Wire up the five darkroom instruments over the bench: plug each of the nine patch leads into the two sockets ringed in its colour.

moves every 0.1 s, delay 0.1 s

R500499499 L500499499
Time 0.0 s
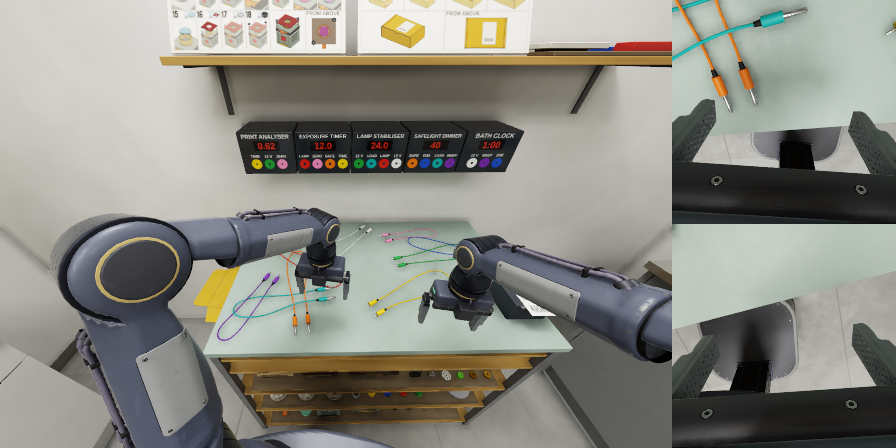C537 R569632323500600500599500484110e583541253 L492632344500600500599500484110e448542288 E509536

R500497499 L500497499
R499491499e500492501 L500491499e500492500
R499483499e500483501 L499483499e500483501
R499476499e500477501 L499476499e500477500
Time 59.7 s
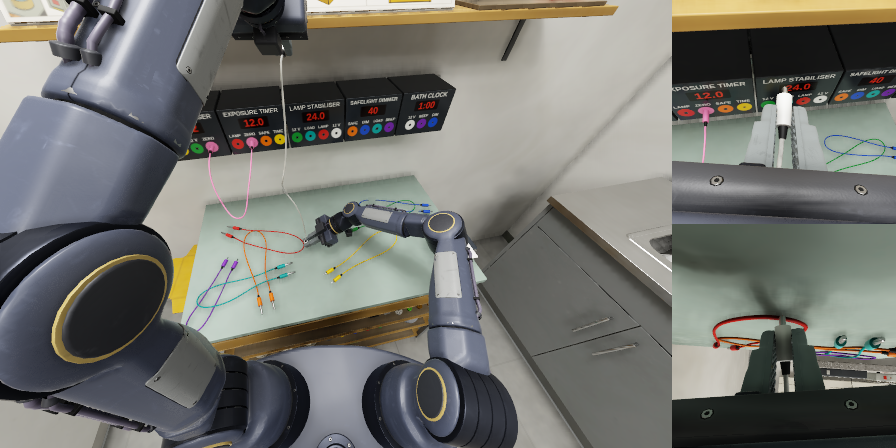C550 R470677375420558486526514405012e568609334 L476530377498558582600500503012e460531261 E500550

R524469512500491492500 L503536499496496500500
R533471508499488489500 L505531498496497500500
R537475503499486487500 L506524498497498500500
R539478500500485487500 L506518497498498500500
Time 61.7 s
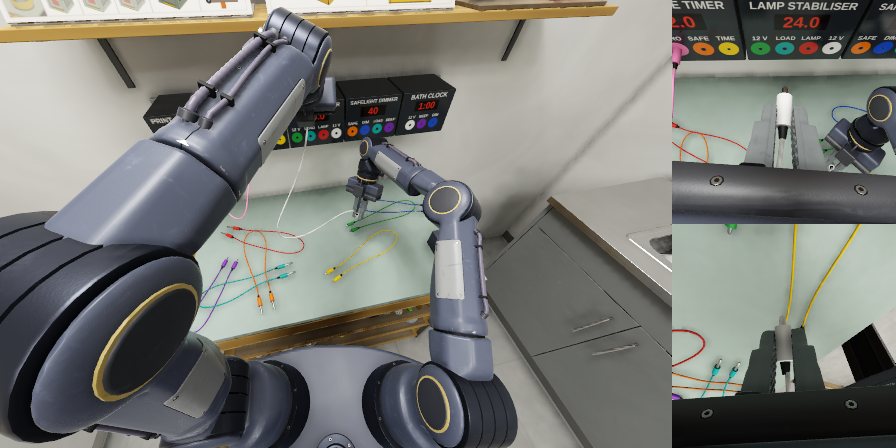C550 R523645379489593465584490446012e561581328 L485560376492568573599500510012e467532259 E500550

R533483502507485490500 L507513500498499499500
R533482503508485490500 L508514500498500500500e512504505
R532482505508485491500 L508515501498500500500e513504505
R532482506509485491500 L508515501498499500500e512504507
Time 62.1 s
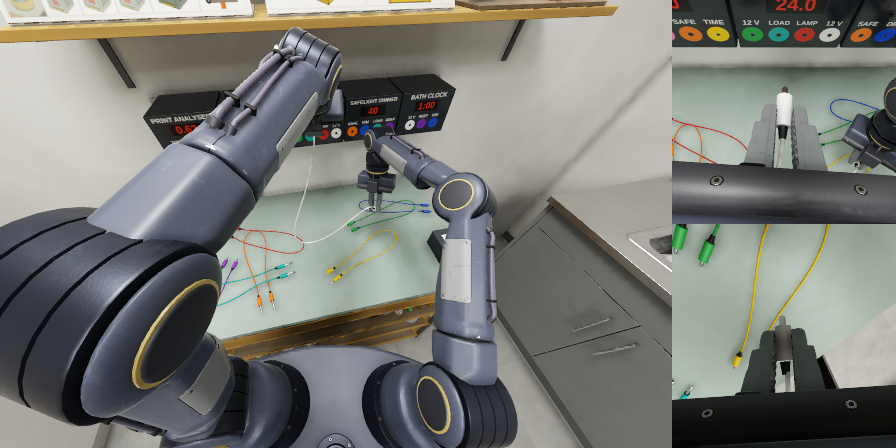C550 R537638381508596475592483464012e564572323 L488566376492570571599500511012e471533260 E500550

R531483507509485492500 L508516502497499500500
R530482508509485492500 L508517503497499500500
R530481510510485493500 L509517504498499499500
R529481511510485493500e515486486 L510518505498498499500
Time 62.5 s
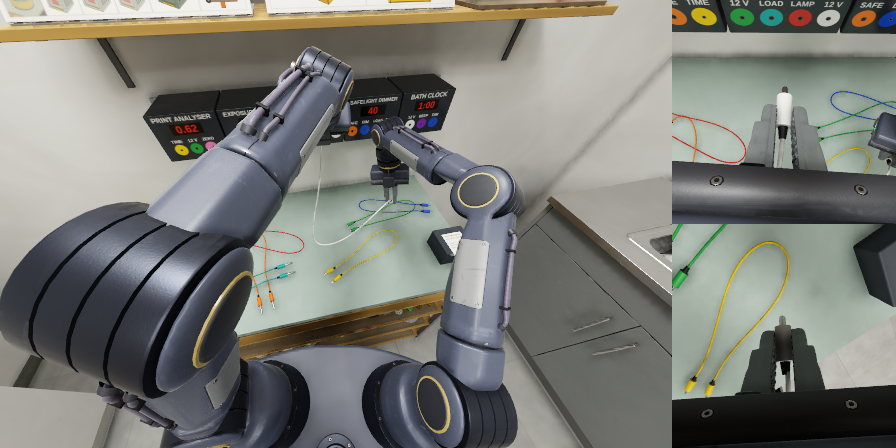C550 R550631385523597491595476482012e568565317 L492573378491573568599500513012e475535263 E500550

R528481512511485493500 L510519506497498499500
R528481514511485494500 L511520507497499500500
R526480515511486495500 L510519507497499500500
R525478516511486495500 L510519508497498499500
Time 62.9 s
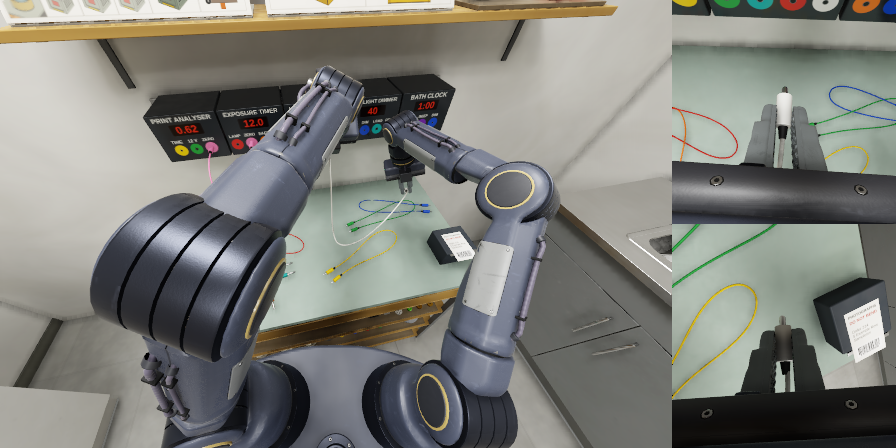C550 R562624391531594512595469498012e575559311 L497582381490576564599500515012e480538269 E500550

R522477516512485495500 L510518509497498499500
R519477517512485495500 L510516511498499499500
R516474518513486495500 L510515513497499499500
R511471520513487496500 L510512515497498499500
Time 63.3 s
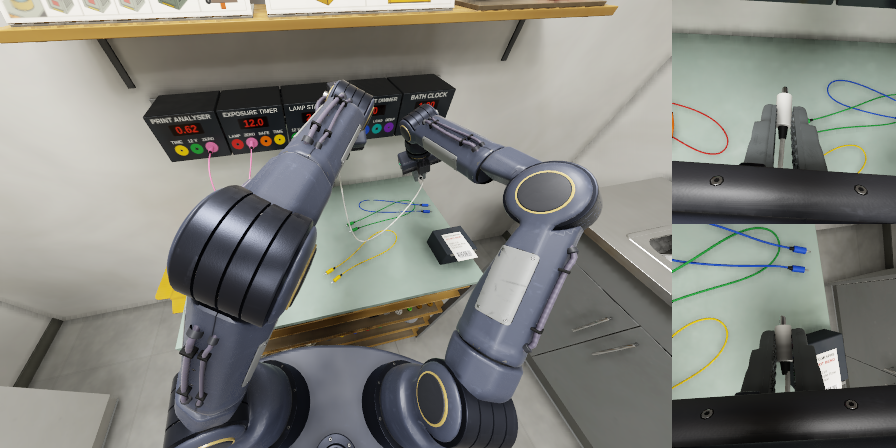C550 R571614398533588534591461512012e579555304 L501589386489578561598500518012e485542276 E500550

R502465524514488496500 L510508520497498500500
R493460527515489496500 L510504524497498499500
R487461526514490496500 L508501524497498499500
R487468521512492497500 L505499520497499499500
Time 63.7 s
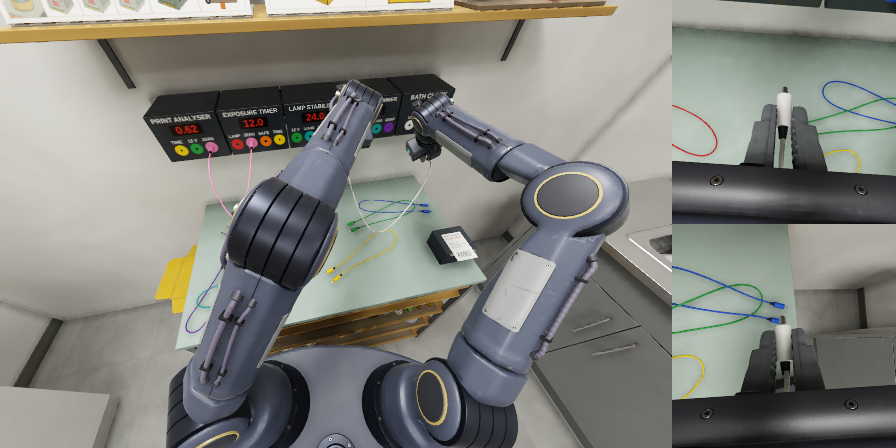C550 R571600409530577556587453518012e579553301 L505593395488582556598500521012e488549289 E500550

R491480512e499503503 L503499511
hold
hold
L499498498
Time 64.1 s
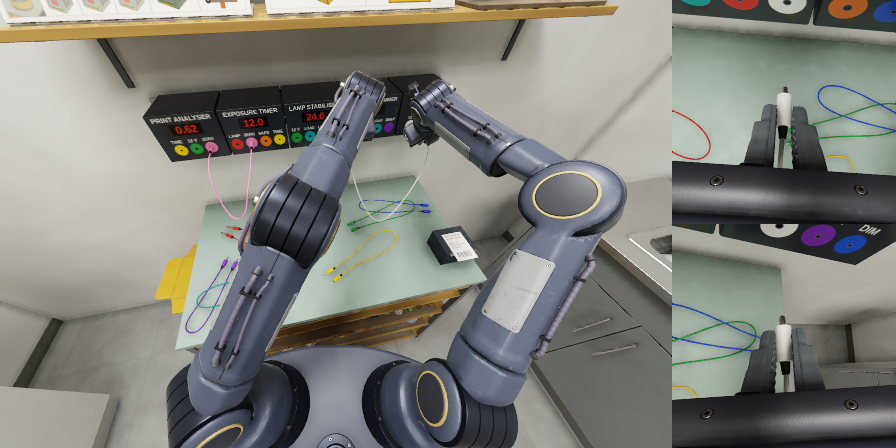C550 R569594413528572563585450519012e579553302 L507593399488583555598500521012e489552293 E500550

hold
L498499499500499500500
hold
R498499498
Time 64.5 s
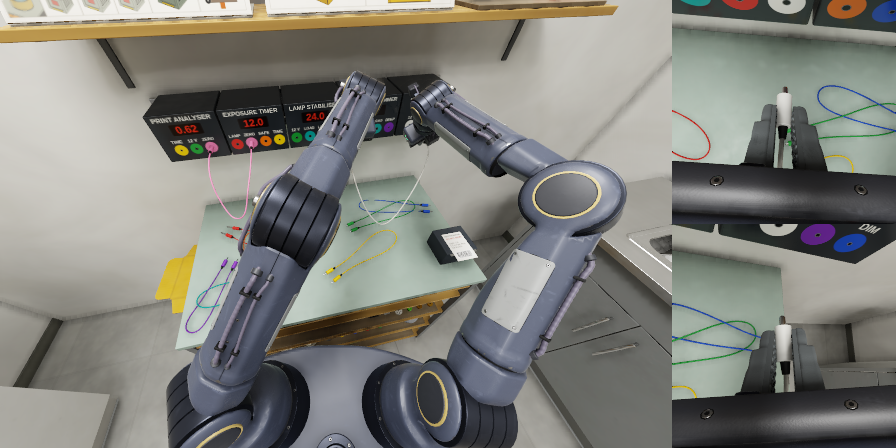C550 R569594413528572563585450519012e579553302 L507593399488583555598500522012e489553293 E500550

hold
R498499499
hold
hold
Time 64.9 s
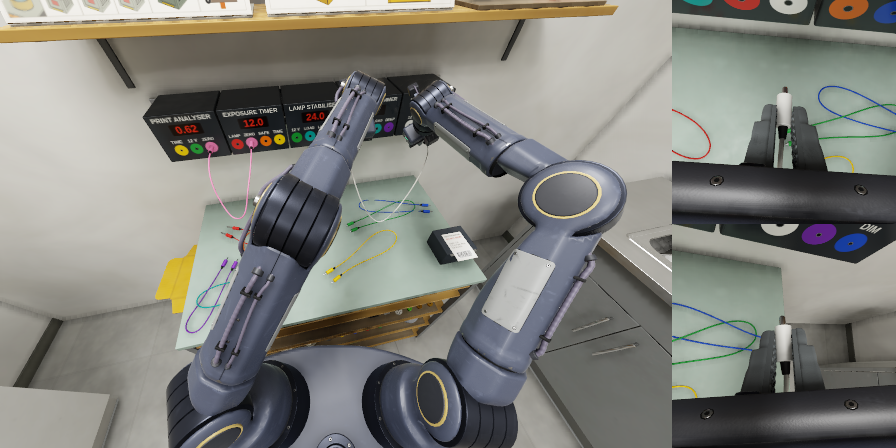C550 R569594413528572563585450519012e579553302 L507593399488583555598500522012e489553293 E500550

hold
hold
R499499504502499500500 L498499504505500501500
R498500511 L496500510509500502500
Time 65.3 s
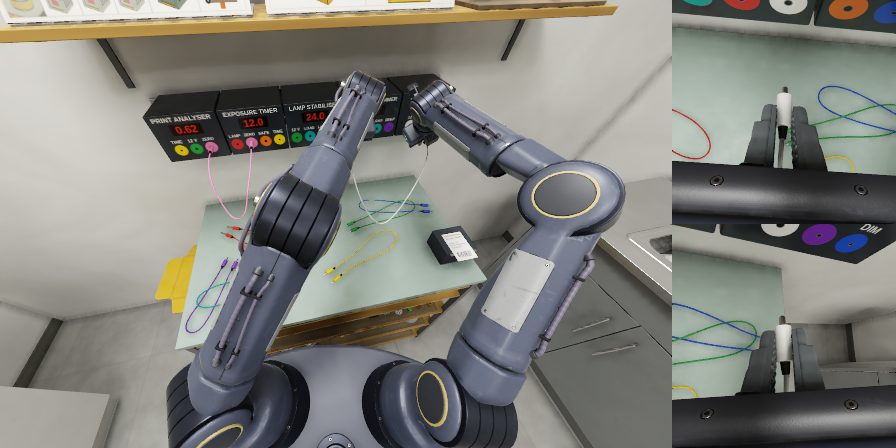C550 R568594413528572563585450519012e579553302 L507593400487583555598500522012e489552292 E500550

R498501517503498500500 L494501515513500503500
R497501520504498500500 L492501518515500503500
R498501520504498501500 L493500518514501503500
R497500518 L494499517512501502500
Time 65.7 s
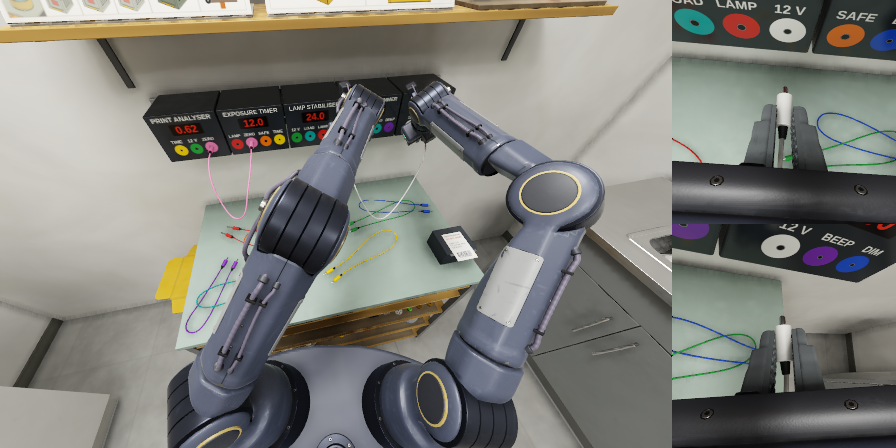C550 R568595421526569567584450519012e577557307 L505593406484570569598500522012e493553290 E500550

R496499516502499500500 L495499515507500501500
R495499513 L495499512
R496498509 L496499509
R497498506 L497499506
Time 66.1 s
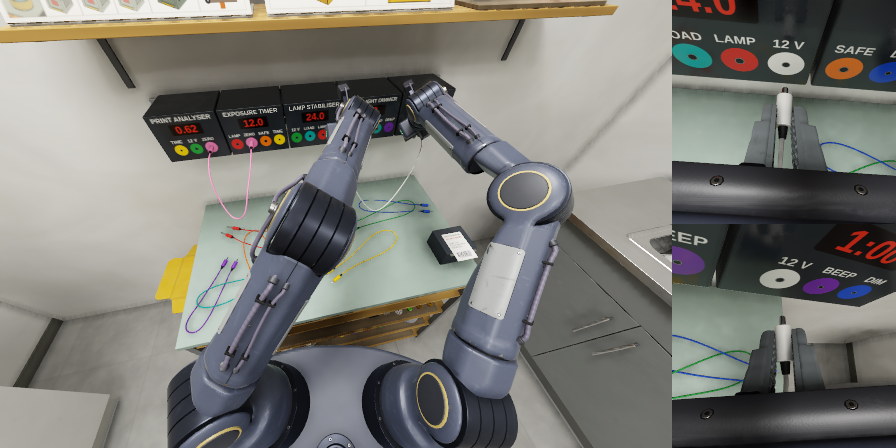C550 R567595428525568569584450519012e574561312 L503593413483564575598500522012e493555293 E500550

R497499507 L497499507
R497499509 L497499509
R496499511 L496500511
R496498510 L496499511
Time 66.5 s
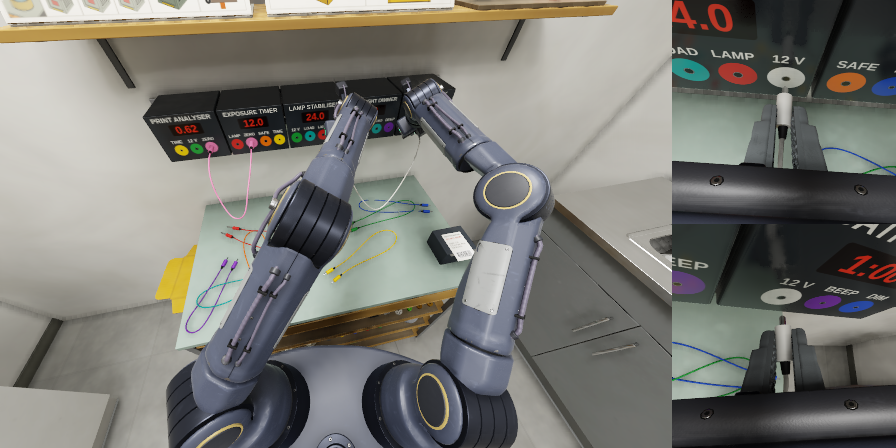C550 R566595432525568569585450519012e571565316 L502593417483564575598500522012e492558297 E500550

R496499510 L496499510
R497499510 L496499512
R496500512 L496499514
R496499513 L496499517
